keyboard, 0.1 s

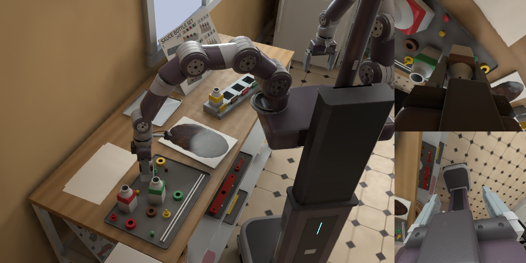R 515 903 1374, 0 100 0, 99 0 12, 94. L -185 1061 955, -1 100 0, -10 0 100, 53. Base. Camera 1165, 0 68 73, 100 0 0

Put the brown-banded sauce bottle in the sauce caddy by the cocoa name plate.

L> d13 r15 w19 q2 x10
